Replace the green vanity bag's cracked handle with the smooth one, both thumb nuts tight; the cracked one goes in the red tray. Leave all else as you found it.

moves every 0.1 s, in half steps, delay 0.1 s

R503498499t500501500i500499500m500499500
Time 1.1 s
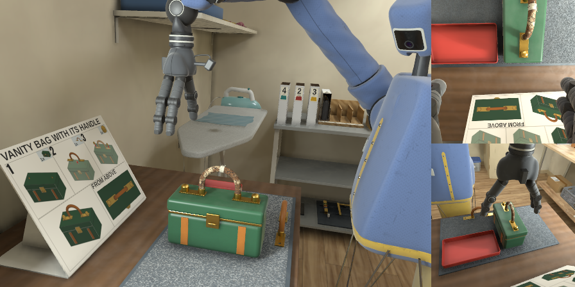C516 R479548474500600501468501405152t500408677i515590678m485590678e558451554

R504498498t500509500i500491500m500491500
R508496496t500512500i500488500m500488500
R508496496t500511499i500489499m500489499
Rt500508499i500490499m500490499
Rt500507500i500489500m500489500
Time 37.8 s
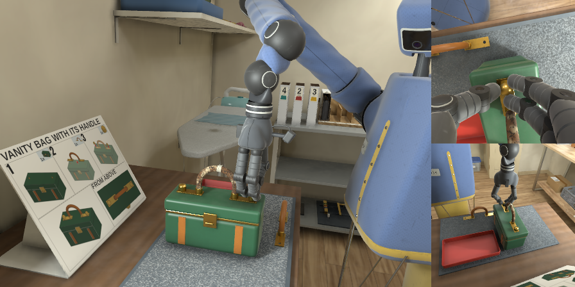C516 R526583448500600500461500408005t500485675i515515677m485511676e534464553

R499500499499406501500
R499500499500408503500m500496499
R497500497501416501500t500506498i500494498m500497499e521476487
R500500497500432500500t500504499i500495499m500499500
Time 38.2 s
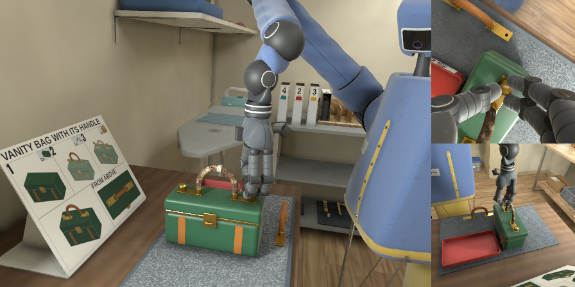C516 R525583448500600500531500405004t500486675i515514677m485511676e539458552

R500500497500464500500t500501500i500498499m500502500
Rt500495501i500503500m500507501
Rt500492501i500506500m500509501
Rt500492502m500508502
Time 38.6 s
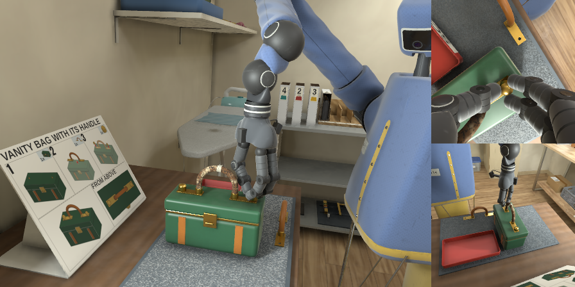C516 R525583448500600500559500420007t500485675i515516678m485513677e542455551

Rt500495501i500505501m500505501
Rt500498500m500502500
R504498499500510500500i500501501
R504498499500538500500i500499500e490510504
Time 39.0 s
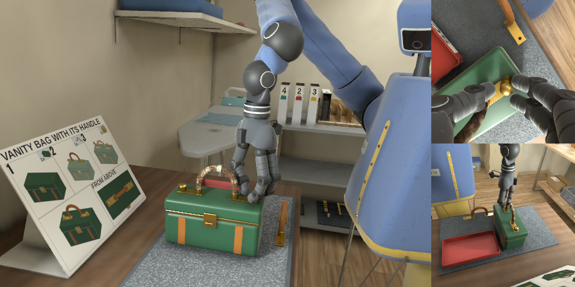C516 R525583448500600500559500419021t500478677i515521678m485521678e542455551

R503498500500566500500
R503498500500586500500e476526510
R504498499500594500500m500499500
R506500500501594499500e476530507
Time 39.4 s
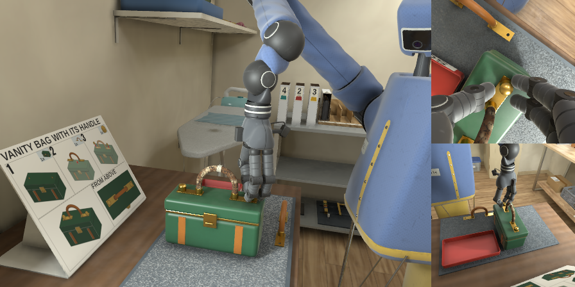C516 R525583448500600500517500402021t500478676i515521678m485521678e538459552

R506500497501592499500t500503500i500496500m500498500
R506498497500586500500t500505500i500495500m500496500
R503498497500576500500i500495500e482522504
R501498499500546500500t500505500i500495500m500496500
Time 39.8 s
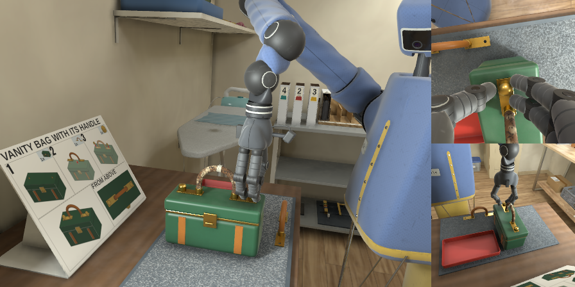C516 R526583448500600500450500414016t500480676i515518678m485519678e533466554

R503498497500516500500t500504500i500500499m500496500
Rt500501499i500498499m500501500
R501498499501498501500t500503498i500496498m500499499
R501498499501472501500t500504498i500494498m500499499
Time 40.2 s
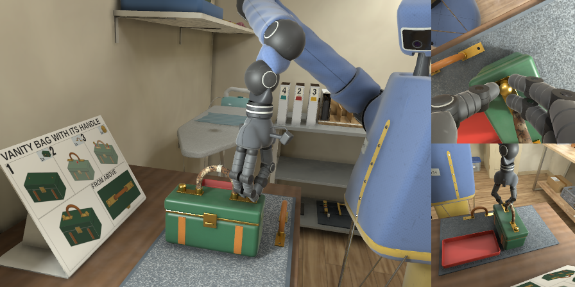C516 R526583448500600500432500426010t500483677i515517678m485515678e532467554

R500498500500440500500
R500498500500420500500m500498500e517480497
R497500500500410500500t500505498i500494498m500497499
R499500499500406500500t500506498m500497499e523474492
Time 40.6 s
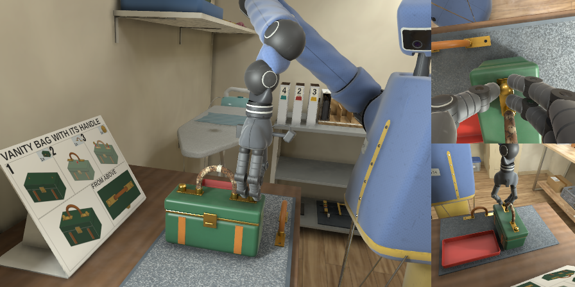C516 R526583448500600500466500406008t500484676i515515678m485515677e535464553

R499500499500406500500t500507497i500493497m500496498
R499498499500410503500t500508497i500491497m500496498
R497500497499418501500t500508497e520476492
R500500497500442500500t500504499i500496499m500498500
